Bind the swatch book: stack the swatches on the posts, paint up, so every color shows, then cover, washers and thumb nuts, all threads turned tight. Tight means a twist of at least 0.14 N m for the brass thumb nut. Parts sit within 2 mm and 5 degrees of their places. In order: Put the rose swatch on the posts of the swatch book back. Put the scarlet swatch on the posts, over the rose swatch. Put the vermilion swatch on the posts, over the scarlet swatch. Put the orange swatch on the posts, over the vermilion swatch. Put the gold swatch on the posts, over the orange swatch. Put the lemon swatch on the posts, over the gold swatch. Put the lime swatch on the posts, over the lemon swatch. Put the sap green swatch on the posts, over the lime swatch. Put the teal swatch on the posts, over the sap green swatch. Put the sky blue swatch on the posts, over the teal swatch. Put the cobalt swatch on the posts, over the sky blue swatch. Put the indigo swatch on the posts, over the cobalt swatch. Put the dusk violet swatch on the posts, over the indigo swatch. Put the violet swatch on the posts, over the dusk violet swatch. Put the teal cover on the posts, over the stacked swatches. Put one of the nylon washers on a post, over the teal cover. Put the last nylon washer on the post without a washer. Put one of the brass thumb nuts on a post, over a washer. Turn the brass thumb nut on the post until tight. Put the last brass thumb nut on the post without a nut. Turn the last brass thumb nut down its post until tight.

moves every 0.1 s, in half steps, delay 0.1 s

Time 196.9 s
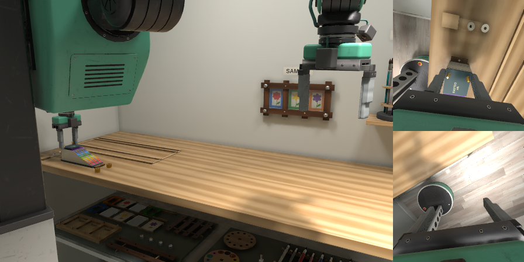C512 R558528412499600500566501424110e529418342 L359590590497600497551504586058e312463559

L496508503506500499500
L496506501508500497500
L496506501506500497500
hold
hold
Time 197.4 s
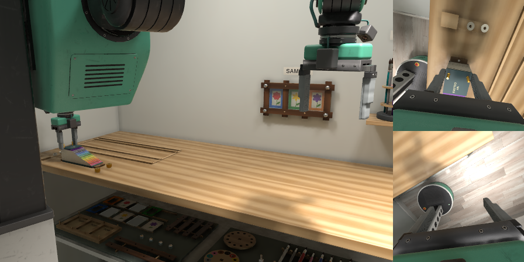C512 R559528412499600500566501424110e529418342 L359591590498600501552500586058e312463559

L498506500509500509500
L500506500515498516500
L500506500512498510500
hold
hold
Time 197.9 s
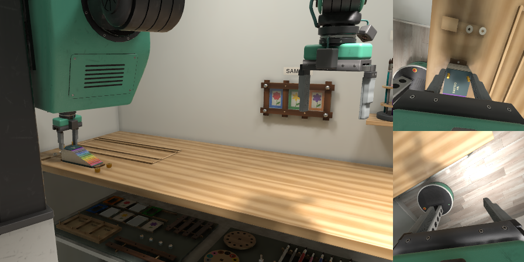C512 R559528412499600500566501424110e529418342 L359591590490599507551499586058e313464560

hold
L498500500500500500500
hold
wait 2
L498498498500500500500
hold
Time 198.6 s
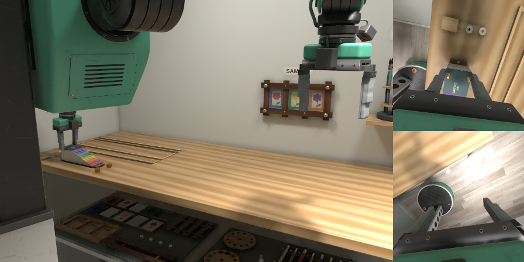C512 R558528412499600500566501424110e529418342 L359591590490599507551499586058e313463560

hold
hold
L500500498500500500511
hold
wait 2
L500492500502500500500
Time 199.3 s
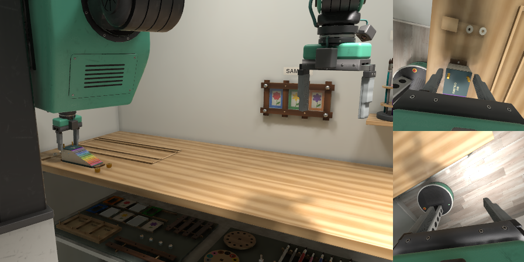C512 R558528412499600500566501424110e529418342 L359591590490599507551499586069e313463560

L500474500502500498500
L499458504502494498493
L491456518503472495500
L483466533503450493492
L476492544501436492500
